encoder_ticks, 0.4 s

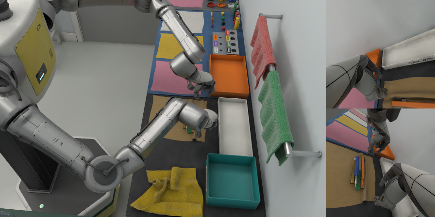R joints 52 32 -53 88 60 -57 -1, 710 -49 55, 1 0 -100, 55 84 0, 19, tips 15 26 134, 17 74 135, 7 47 80, -11 43 71. L joints 74 39 -82 79 -134 72 -88, 715 136 56, 0 0 -100, -90 -43 0, 18, tips 14 -25 134, 17 -73 135, 7 -47 80, -11 -43 71. Torso joints 703. Base. Camera 608 -766 1036, -5 64 -77, 100 7 0
2637,2408,1443,3044,2726,1394,2036,19,15,26,134,17,74,135,7,47,80,-11,43,71,2896,2491,1116,2951,527,2872,1046,18,14,-25,134,17,-73,135,7,-47,80,-11,-43,71,703,0,0,2048

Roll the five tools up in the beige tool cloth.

2660,2408,1442,3010,2820,1393,1906,19,14,26,134,17,75,135,6,47,80,-11,44,71,2903,2437,1128,2891,539,2987,1171,19,15,-26,135,16,-76,135,7,-47,80,-11,-44,72,703,0,0,2048
